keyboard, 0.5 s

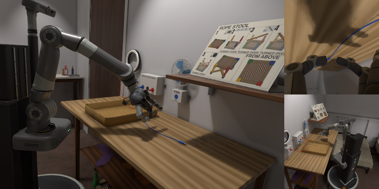R 68 346 972, 53 84 -15, 39 -9 92, 22, tips 0 -24 158, 30 122 159, 0 22 160, -30 125 157. Base. Camera 439, 2 22 98, 100 -8 0

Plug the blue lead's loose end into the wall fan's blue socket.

> d45 f43 s89 e13 l3 x1
